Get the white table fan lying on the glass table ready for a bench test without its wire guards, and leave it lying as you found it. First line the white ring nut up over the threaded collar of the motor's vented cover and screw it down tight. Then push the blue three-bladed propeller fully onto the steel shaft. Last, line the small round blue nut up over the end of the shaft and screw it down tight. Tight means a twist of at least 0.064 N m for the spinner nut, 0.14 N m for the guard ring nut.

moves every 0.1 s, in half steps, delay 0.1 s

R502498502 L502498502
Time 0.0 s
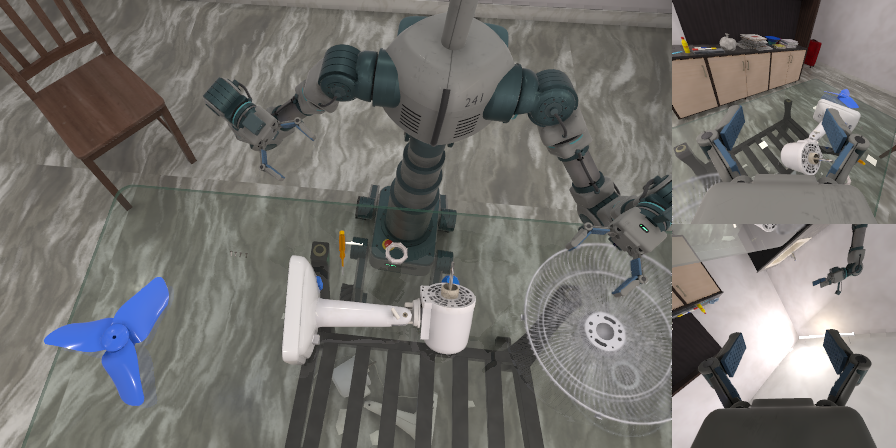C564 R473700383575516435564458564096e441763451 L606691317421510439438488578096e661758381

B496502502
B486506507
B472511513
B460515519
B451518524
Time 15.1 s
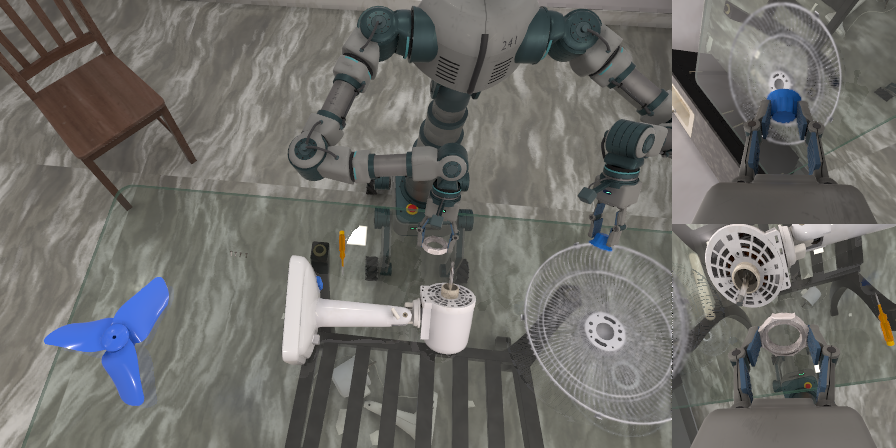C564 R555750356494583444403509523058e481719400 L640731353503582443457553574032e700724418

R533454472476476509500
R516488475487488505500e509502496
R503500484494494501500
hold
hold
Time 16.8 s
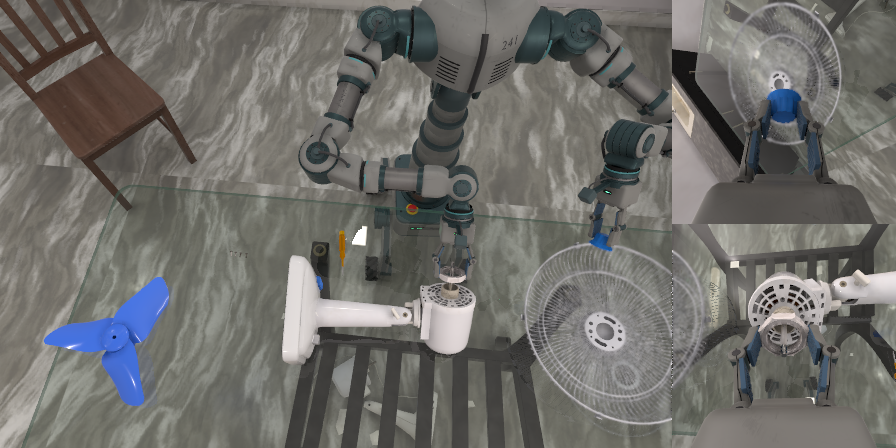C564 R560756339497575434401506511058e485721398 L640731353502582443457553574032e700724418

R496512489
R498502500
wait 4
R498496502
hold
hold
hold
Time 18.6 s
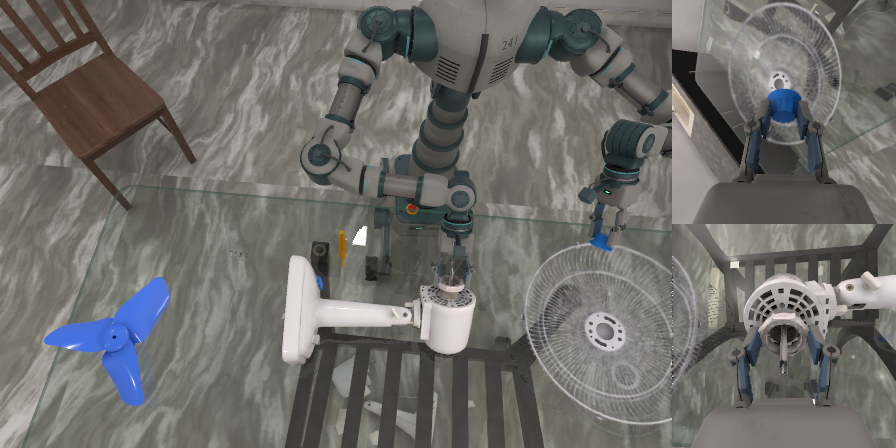C564 R560760335497575434401506510058e486723398 L640731353502582443457553574032e700724418

R498502498
R498496502
hold
hold
hold
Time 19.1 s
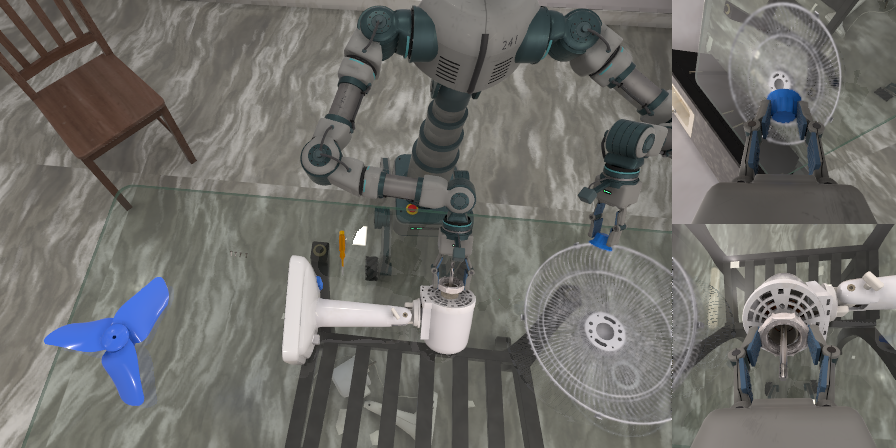C564 R560761335498575434401506510058e486723398 L640731353502582443457553574032e700724418

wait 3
R500496502
R499496504
hold
R499498506
R499500504
R498502500
R498504498
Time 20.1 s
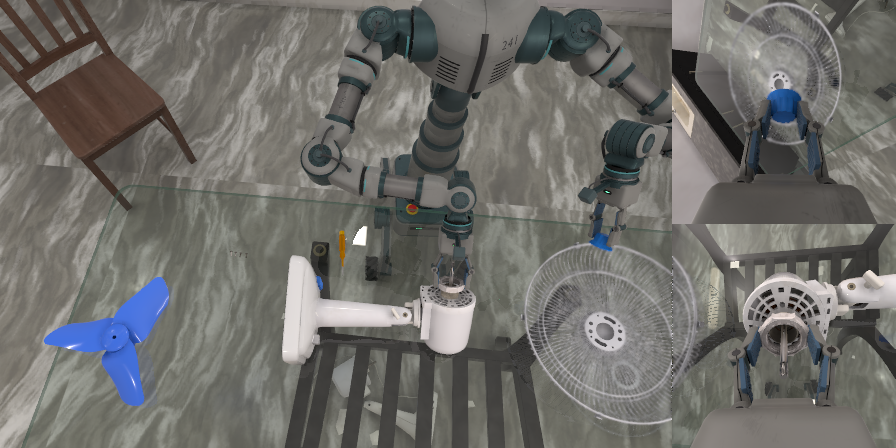C564 R560761335497575434401506510058e486723399 L640731353502582443457553574032e700724418

R498504498
R498502498
R499502496
R499502496
R498502498
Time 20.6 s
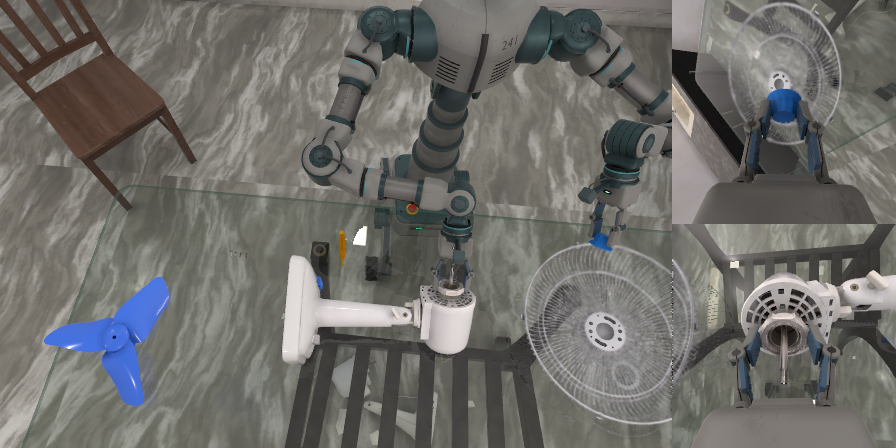C564 R560763334497575434401506510058e487723398 L640731353502582443457553574032e700724418

R497502497
R498504498
R498496502
hold
hold
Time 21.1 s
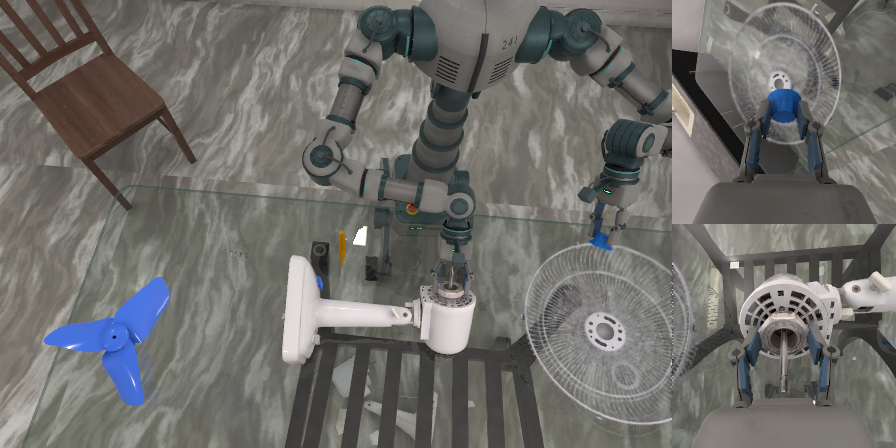C564 R560764333497575434401506510058e487724398 L640731353502582443457553574032e700724418

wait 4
R498498502
R498500500502500498500
R498502500502520482500
R498502498499550455500
R498500500499570436500
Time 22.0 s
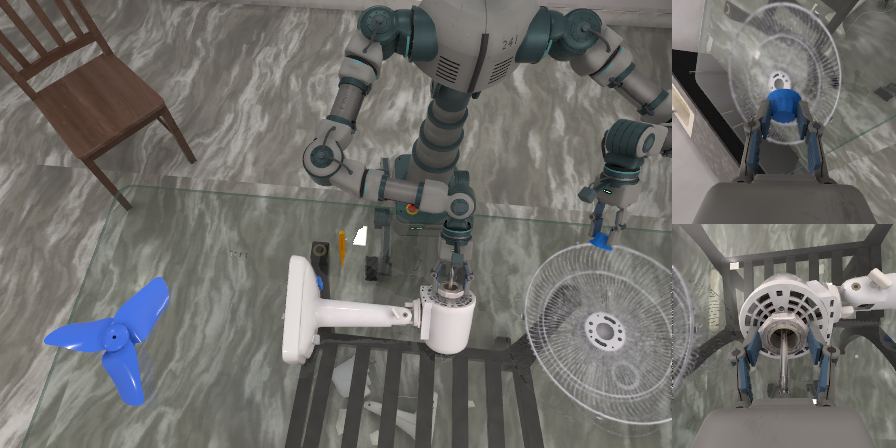C564 R560764333497575434402511516058e487725399 L640731353502582443457553574032e700724418

R498500500498576432500
R498500500499578430500
R500500498499578430500
R500498500498576432500
R500498500498576432500
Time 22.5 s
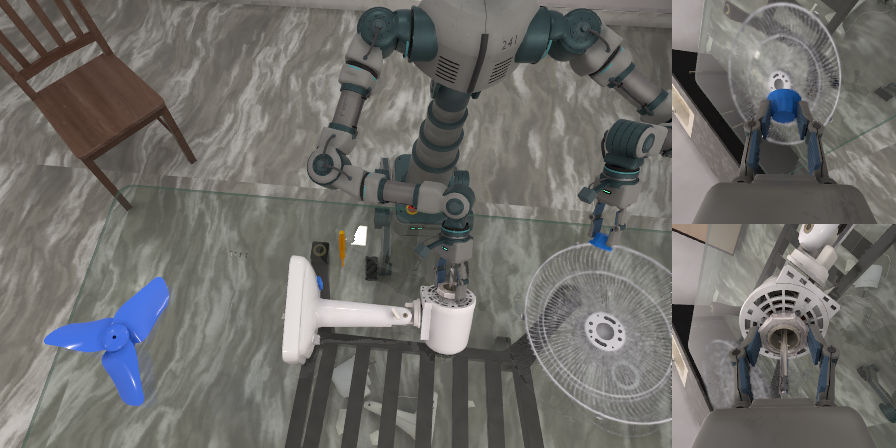C564 R560764333498575434457559568058e490738403 L640731353502582443457553574032e700724418

R500498498498576432500
R500498500498578432500
R500498500498578432500
R500498500498576432500
R500498500500576433500
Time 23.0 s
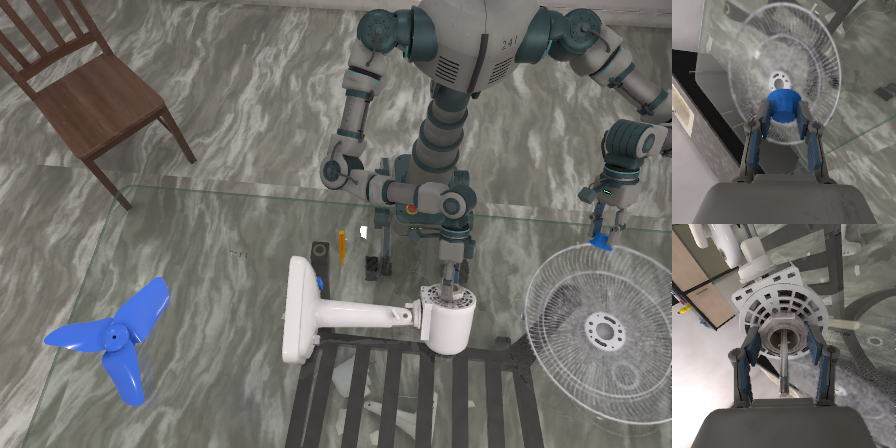C564 R560765333498575433549559564058e498752410 L640731353502582443457552574032e700724418

R500500500500576433500
R500500500499576430500
R498500500499576430500
R498498500501576431500
R498498500501574431500
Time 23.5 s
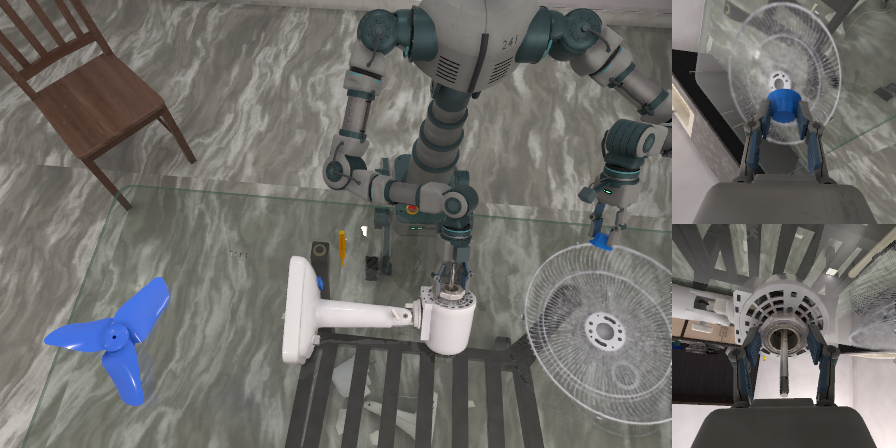C564 R560765333496574433600503497058e499752410 L640731353502582443457553574032e700724418

R498500498501574429500
R498498498499574428500
R496498499499574430500
R497498497499554449500
R497498497499524475500
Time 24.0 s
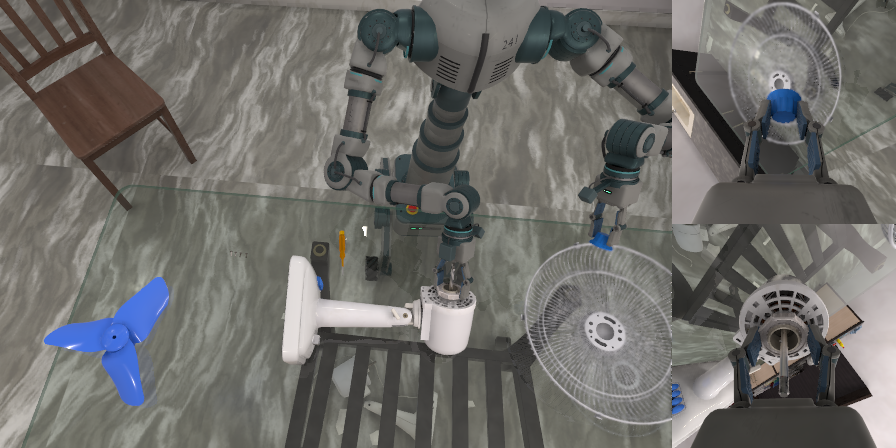C564 R561765333496575434565451441058e499752410 L640731353502582443457553574032e700724417

hold
hold
R498498502500500500519
hold
hold
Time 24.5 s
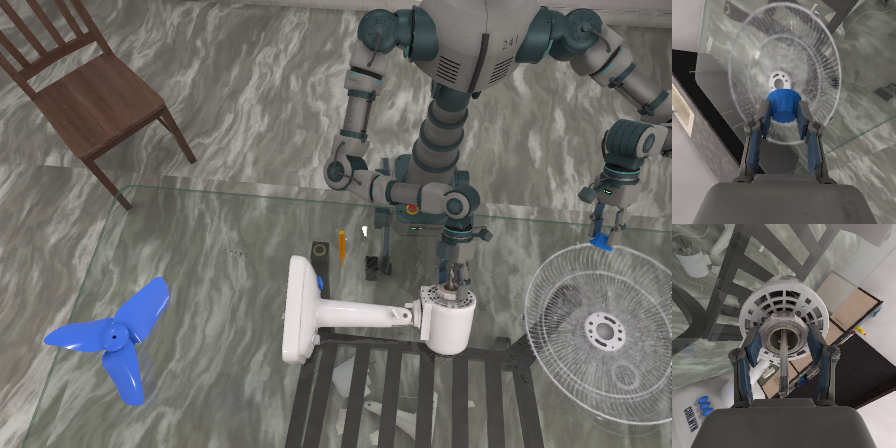C564 R561765333496575434553445435059e499752409 L640731353502582443457553574032e700724417

hold
R499496504499492504500
R499494504500464529500e463444472
R495492505502436556500e444404455
R491494504504426568500e457412464
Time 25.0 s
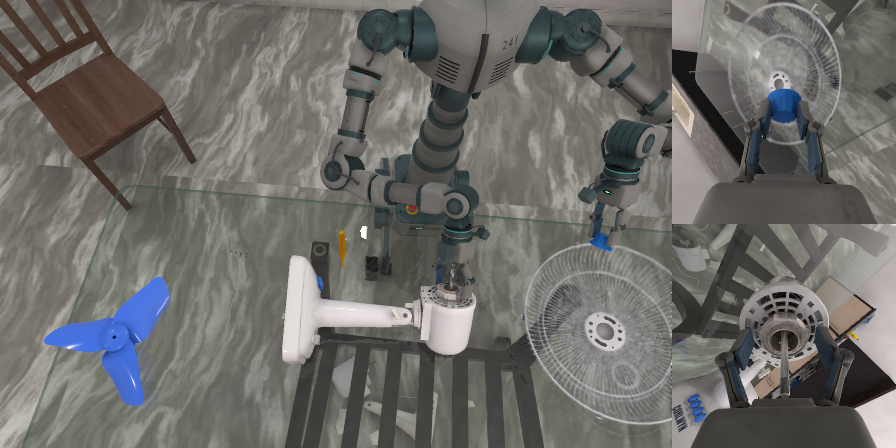C564 R561764333497574433571455447078e492741404 L640731353502582443457553574032e700724417

R493498505504424568500e474434476
R495498503502422566500
R497498503502422566500
R497498503504422568500
R498496502504424568500
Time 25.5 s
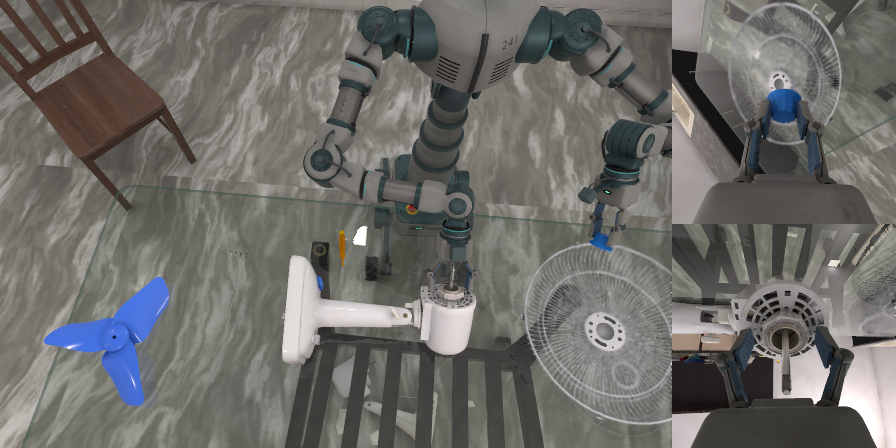C564 R560764333497574433598516514078e487725399 L640731353502582443457553574032e700724418

R498496502502424566500
R497498503502422566500
R497498503502422568500
R497496503502424568500e509442486
R498496502502424566500
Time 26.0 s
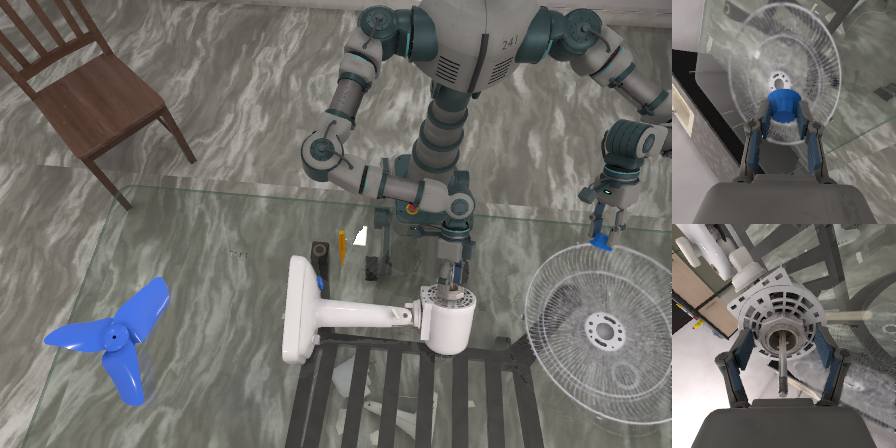C564 R560764333498574433546560565078e486714396 L640731353503582443457553574032e700724418

R498496502504422566500
R497496503504424566500
R497496503502422568500
R498498502502422568500
R498496502502424566500
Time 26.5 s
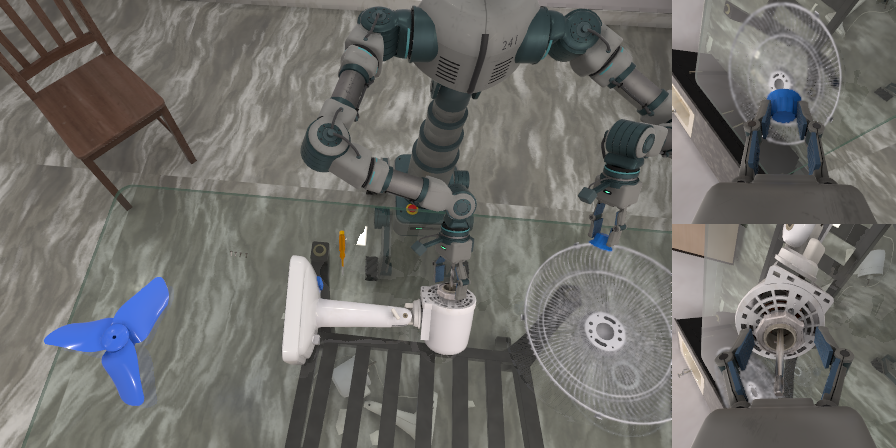C564 R560764333498575434451557566078e489699394 L640731353503582443457553574032e700724418

R497496503502424566500
R497496503504424568500
R500496502504424568500
R500496502502422566500
R497498503502422566500
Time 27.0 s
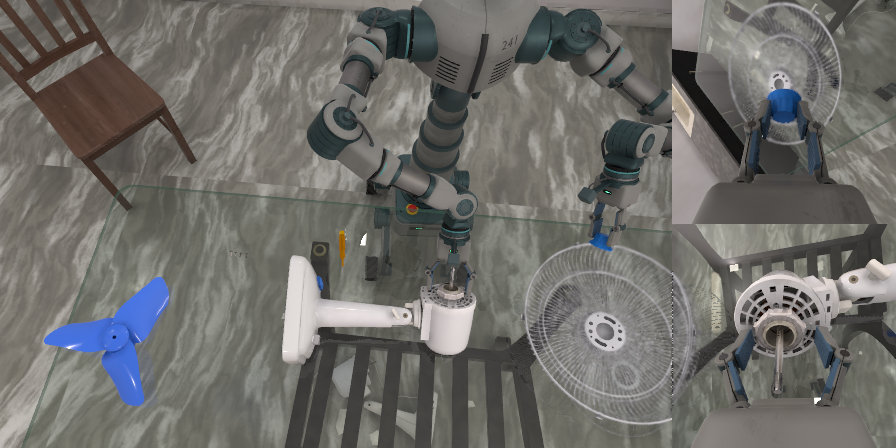C564 R560764333497575434400497501078e496683393 L640731353503582443457553574032e700724418

R497498503502432560500e527470500
R498496502502460537500
R498496502501488513460
R498496502500498500460
R497498503500500498460
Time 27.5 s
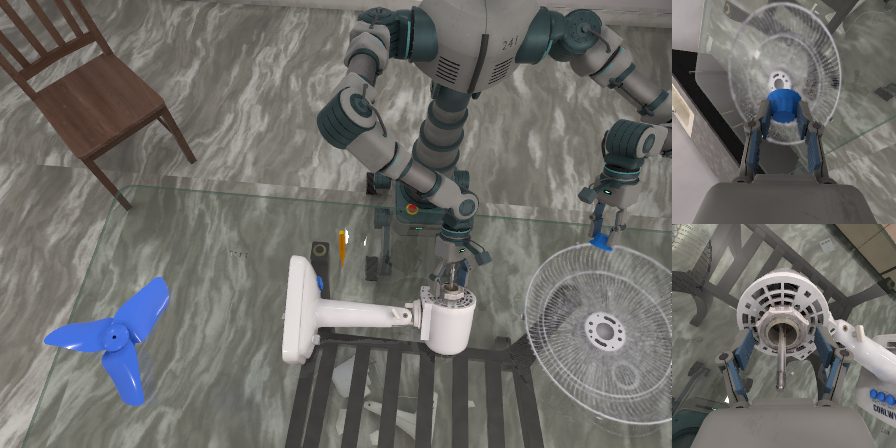C564 R560764333497575434415463462067e499678393 L640731353502582443457552574032e700724417

R496496501500502500460
R496496501500502500490
R496496501498502500490
R496496501500502500490
hold
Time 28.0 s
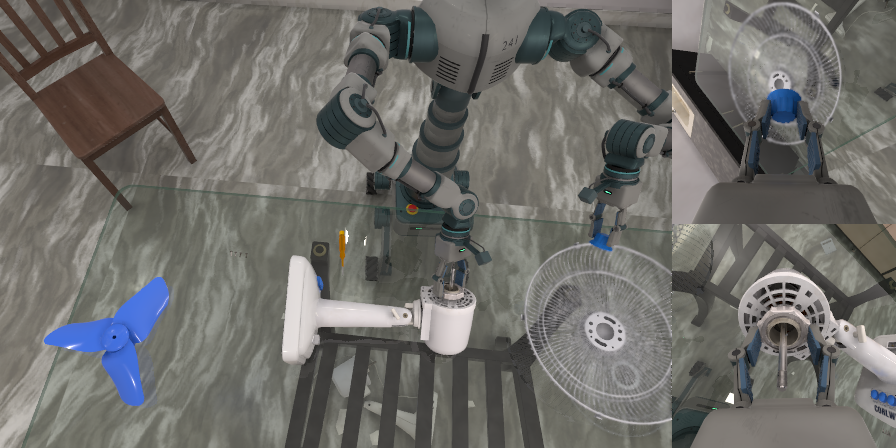C564 R560764333498575434415464462058e499678393 L640731353502582443457552574032e700724417

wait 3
R496498501
R496500499
R495500497499508494500
R497500497498536471500
R496500499497564446500
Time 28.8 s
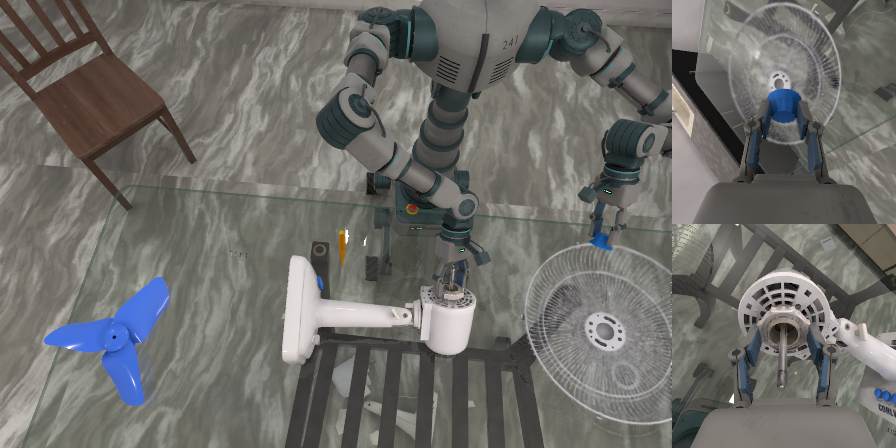C564 R561764333498575434411468467058e499679393 L640731353502582443457553574032e700724417

R495500497497576436500
R495500497497576436500
R492498498497578436500
R490498498499578436500
R490500498499578436500
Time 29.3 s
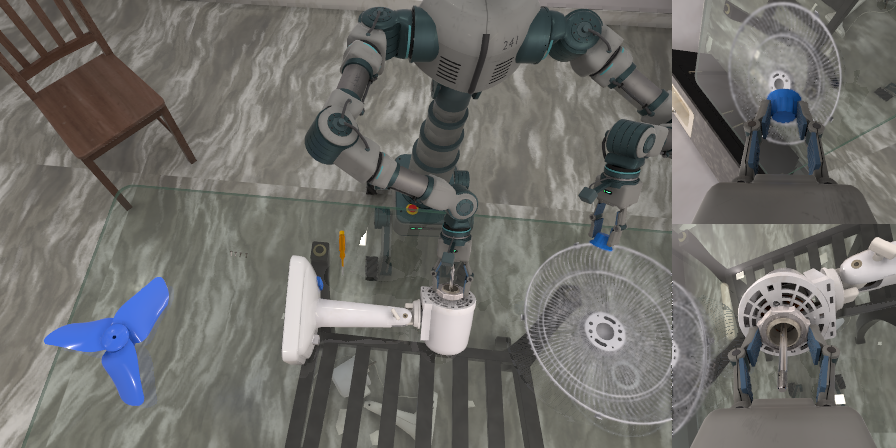C564 R561764333499575434414533538058e490695393 L640731353502582443457552574032e700724417

R488500497500580434500
R488500499502580435500
R485502501501578437500
R485504501502578435500
R485504501504578435500
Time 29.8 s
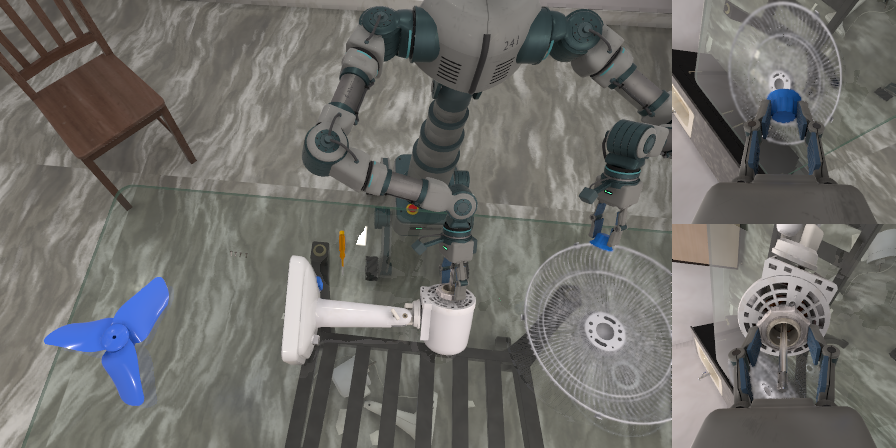C564 R562764332500573432481567572058e487706395 L640731353502582443457552574032e700724417

R485506503504578433500
R487506503504578433500
R487508503506578434500
R489508506506576432500
R491508506506576432500
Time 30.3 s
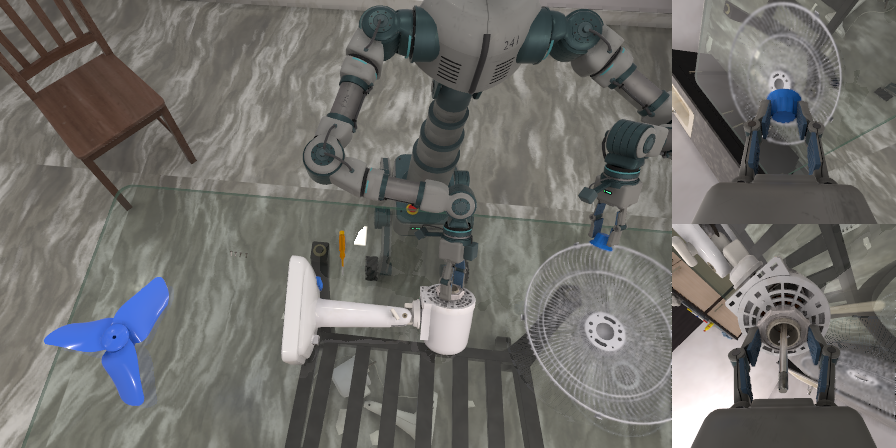C564 R561764332498572431569551551058e486721398 L640731353502582443457552574032e700724417

R491508504504574431500
R493508503504574431500
R495508503504574431500
R497506503503574431500
R499506504502574433500
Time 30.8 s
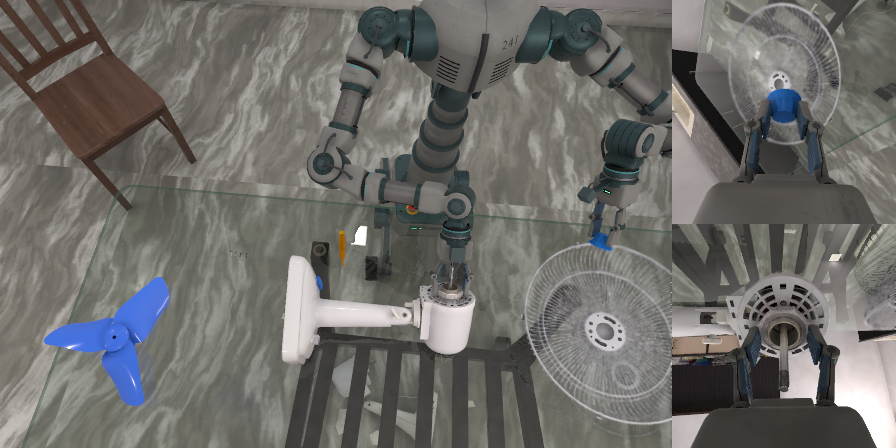C564 R560764332497574432599492487058e489736402 L640731353503582443457553574032e700724417

R502504502502574433500
R503504503502576433500
R504502501503576431500
R506502501501568439500
R506500501502540464500
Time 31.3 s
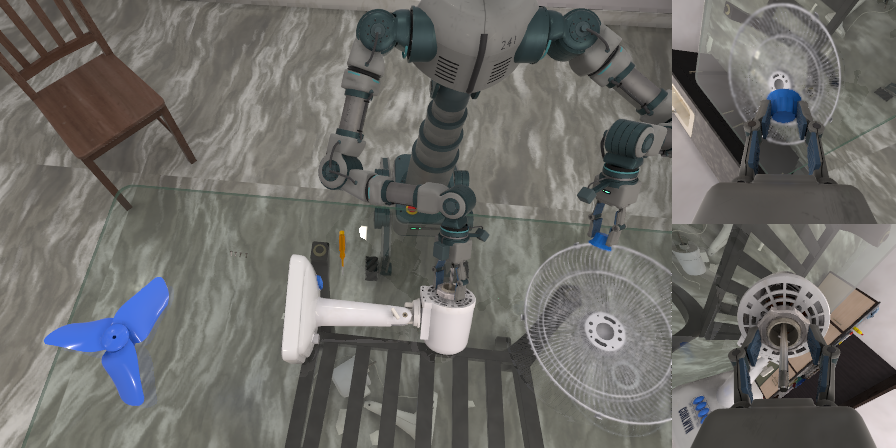C564 R559765333497574433540439431058e498752410 L640731353503582443457553574032e700724418

R506500501
R506500501503502497500
hold
Re492482490
hold
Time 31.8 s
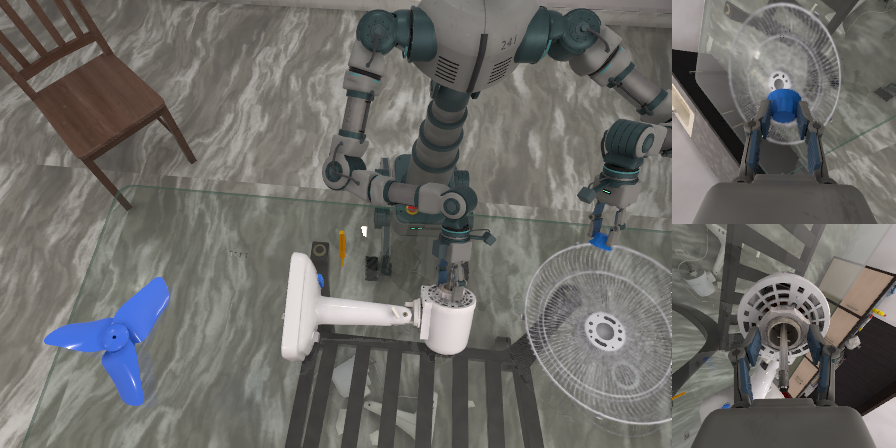C564 R559765333496574433532437429058e498751409 L640731353503582443457553574032e700724418

hold
hold
R500498502500500500519
hold
R500496502
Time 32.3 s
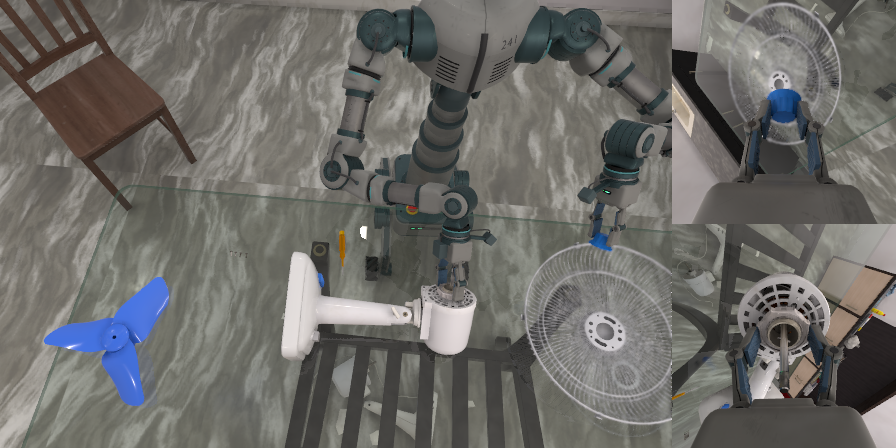C564 R559765333496574433533437429076e497750409 L640731353503582443457552574032e700724418

R500496502
R500496502502484511500e484474486
R501498504504454538500e460426465
R499498506504432560500
R495498505502424566500e471432473
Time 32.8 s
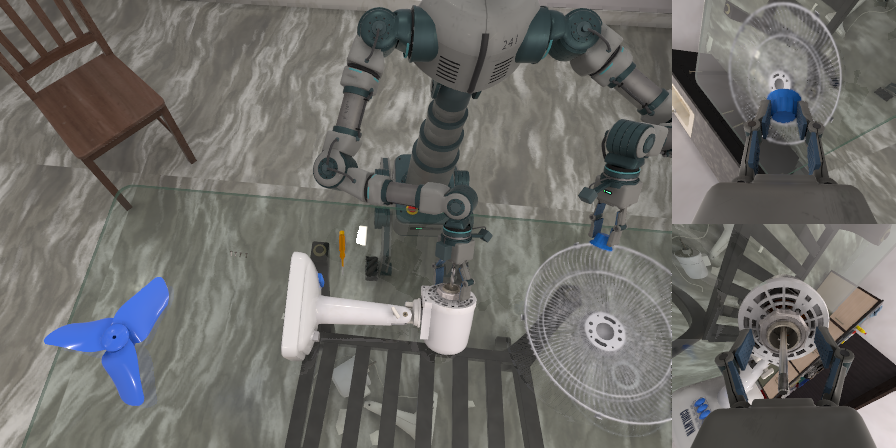C564 R560764333497574433559448439077e493743405 L640731353503582443457553574032e700723418

R497498503504422568500
R497496503504422568500
R497496503502422566500
R497498503502422566500
R497498503502424568500
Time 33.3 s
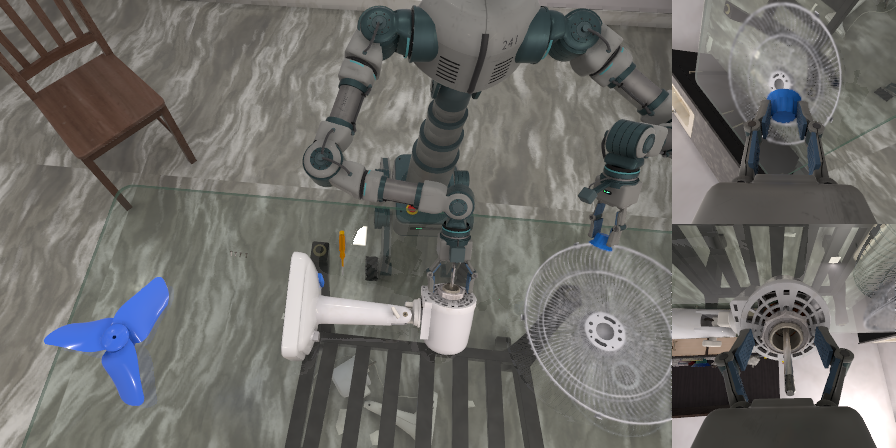C564 R560765333498574433599511509077e487724399 L640731353502582443457553574032e700724418

R498498502502424568500
R498496502502424566500e501442486
R497496503502424566500
R497496503504422568500
R499498504504424566500
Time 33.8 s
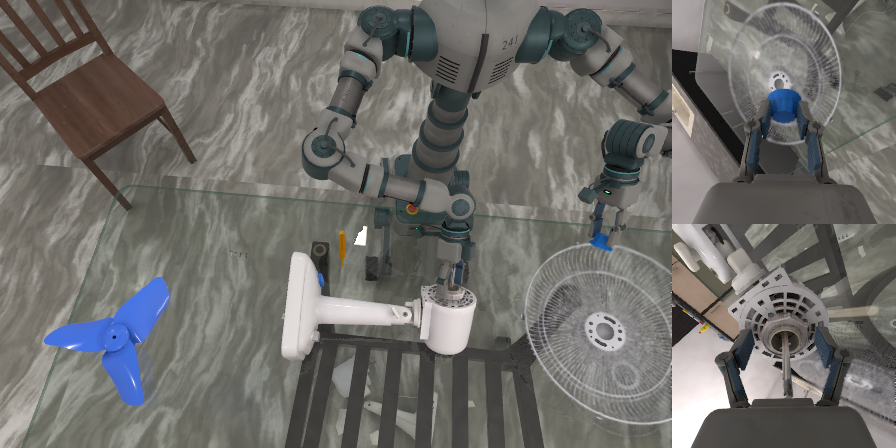C564 R560765333498574433551558563077e486711396 L640731353502582443457553574032e700724418

R498496502502424566500
R498498502502424566500
R497498503502422566500e516444493
R497496503502422568500
R497496503502424568500e517464496
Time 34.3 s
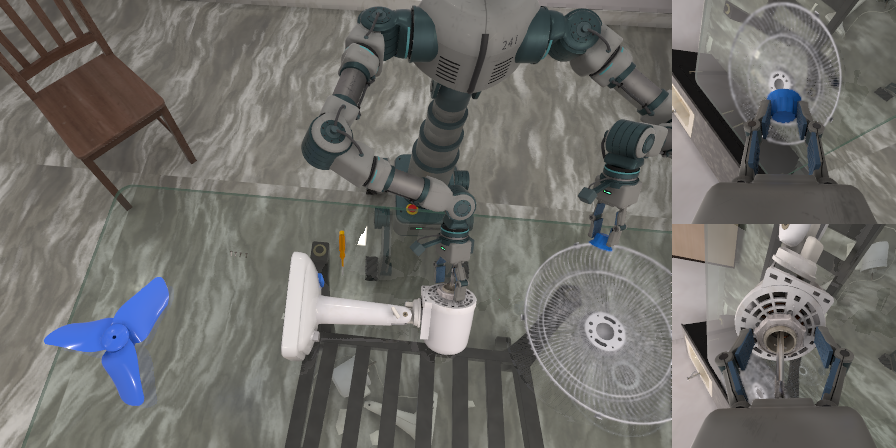C564 R560765333498574433449557565077e490694393 L640731353503582443457553574032e700724418

R498496502504424568500
R498498502503438554500
R498496502502468527500
hold
R497496503500500500500
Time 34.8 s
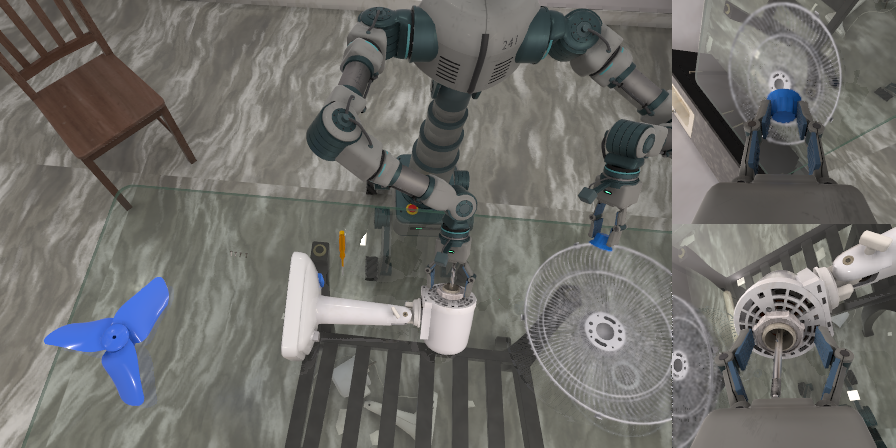C564 R560765333498575434410527534077e493688393 L640731353502582443457553574032e700724418

hold
R500498502
hold
hold
hold
R502494498500502502500
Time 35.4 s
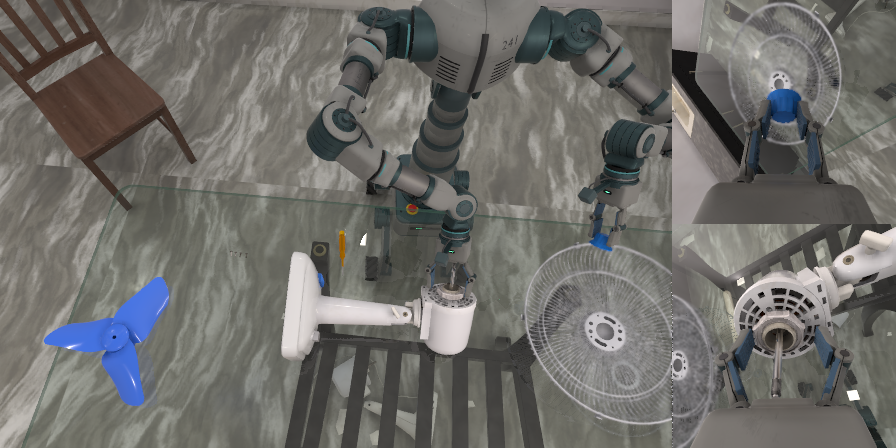C564 R560765333498575434410528534078e493688393 L640731353502582443457552574032e700724418

R507494495497502503460
R507494497498502502460
R502498502500500500460
R497498503500500500460
R500496502500500500490
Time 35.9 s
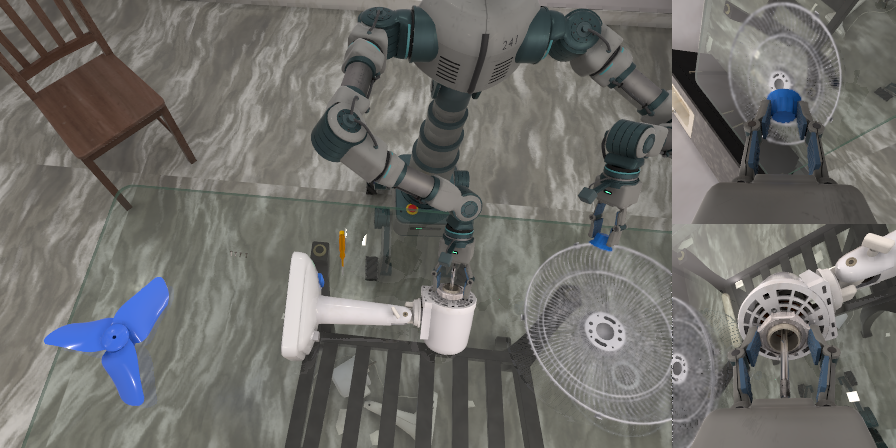C564 R561764332496575434410526535059e496688392 L640731353502582443457552574032e700724418

R500496502500500500490
R500496502500500498490
hold
hold
R500498502500498500500
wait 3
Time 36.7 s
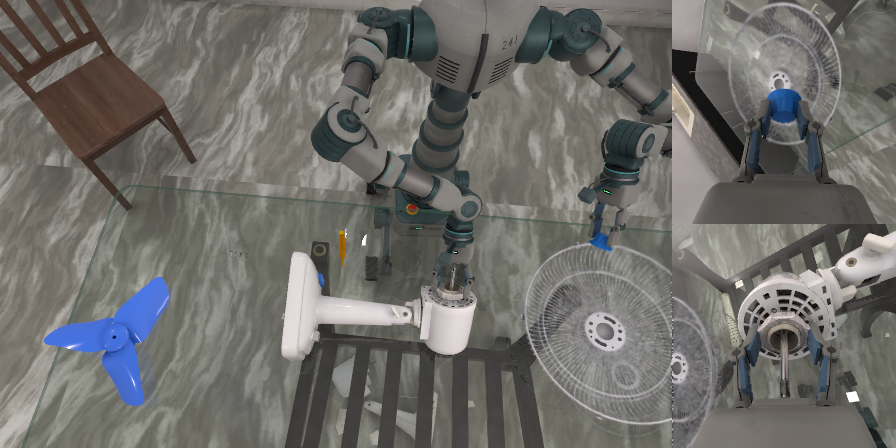C564 R561764332496575433410526535058e496688392 L640731353502582443457553574032e700724418

R498500500
R498500500499516484500
R498500500497546458500
R498500500496568440500
R498500500498574434500
R498500500498576434500
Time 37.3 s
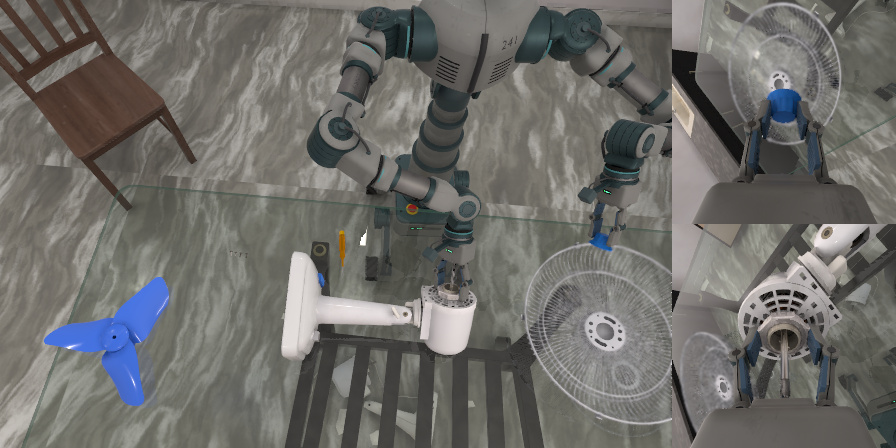C564 R561764332496574433450556566058e491697393 L640731353502582443457552574032e700724418

R500500500498576434500
R498500502498576434500
R498500502500576434500
R498500502500576434500
R498502502500576433500
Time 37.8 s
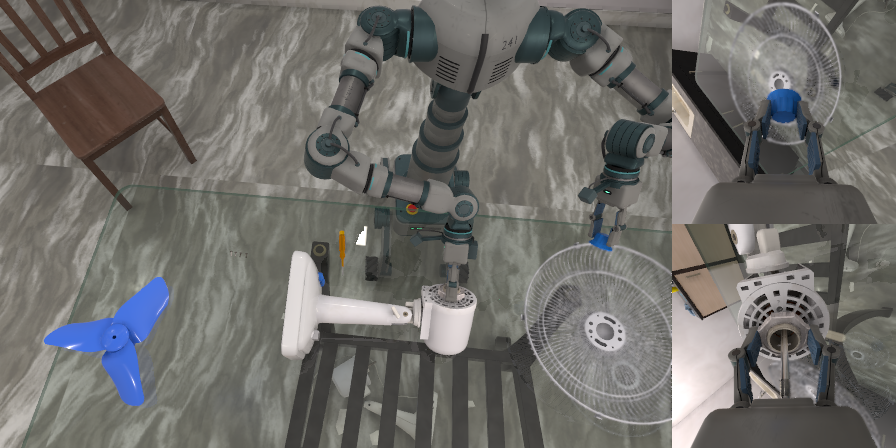C564 R561765332496574433541563566058e488712395 L640731353502582443457552574032e700724418

R498502502500576433500
R498500502502574433500
R498500502502574435500
R498500502500574433500
R496502501498574432500
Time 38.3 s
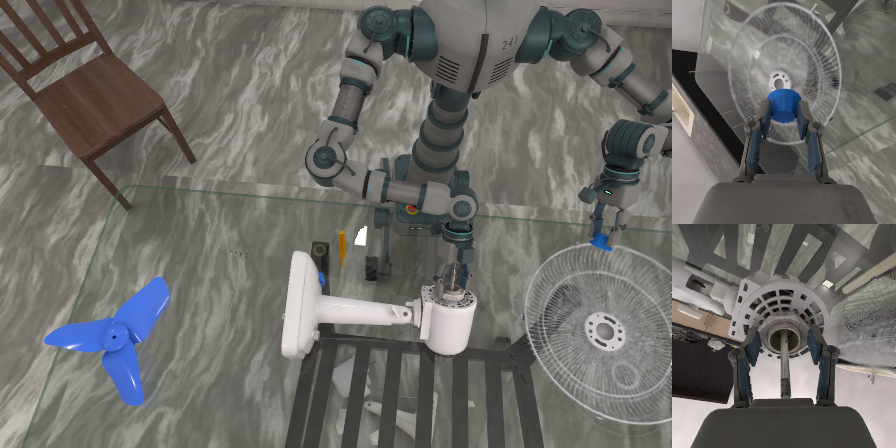C564 R561765332496574433598516511058e489727399 L640731353502582443457552574032e700724418

R496500501500574434500
R496500501500562443500
R496500501500540463500
R496502501501528476500
R496502501500524480500
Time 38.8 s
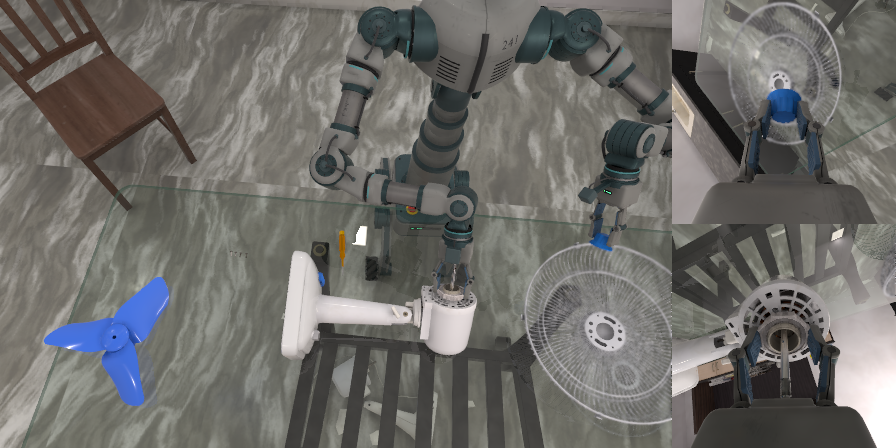C564 R561765332496574433589472464058e491737402 L640731353502582443457553574032e700724418

R496500501502522480500
R496502501502522480500
R496502501502522480500
R494502501502522480500
R494502501502522480500
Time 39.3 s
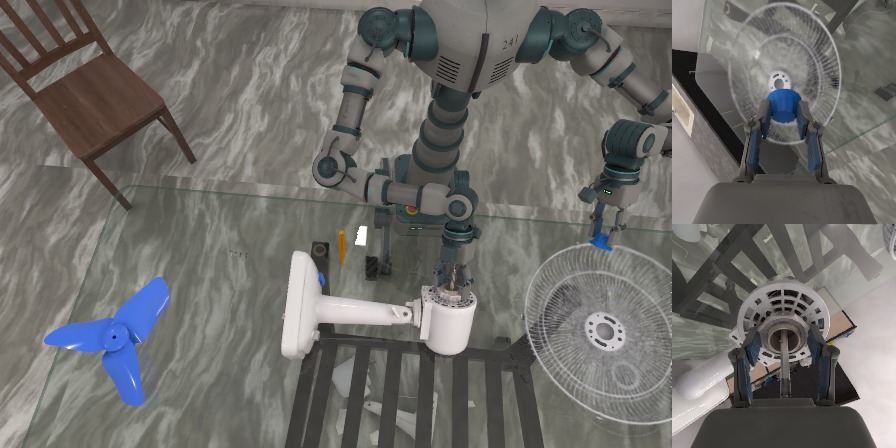C564 R561765332497574433573456448058e493742404 L640731353502582443457553574032e700724417

R496502501502522480500
R496502501502520482500
R494502501503514488500
R494502501502510492500
R494502501504510493500
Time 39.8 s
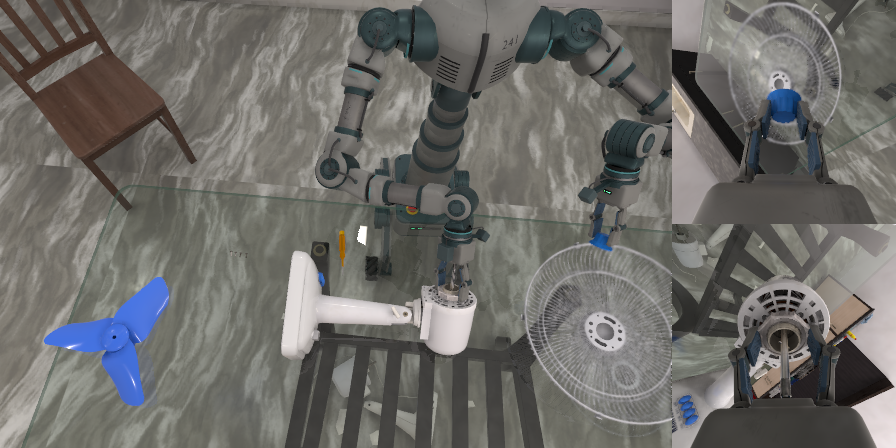C564 R561765332496574432559447439058e494745406 L640731353502582443457553574032e700724417

R496502501504510493500
R498498502500500500500
hold
hold
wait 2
R498498502500500500520
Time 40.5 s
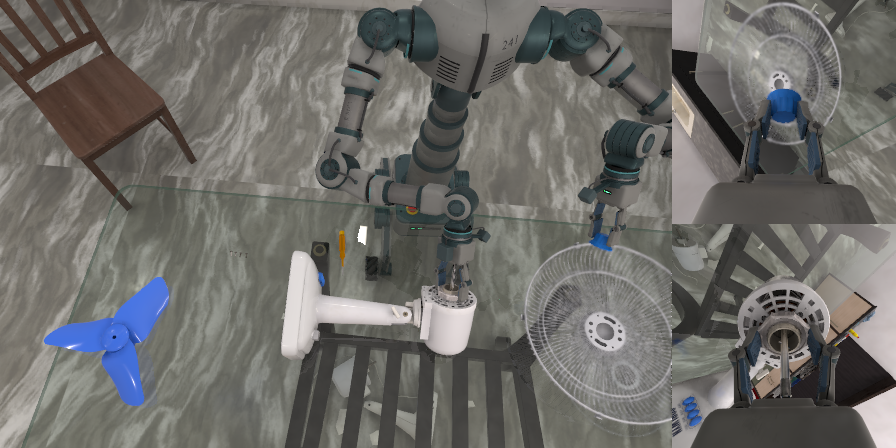C564 R561765332496574433558446439058e494745406 L640731353502582443457553574032e700724417

hold
hold
hold
R499494504500496502500
R500488510501472525500e479456481
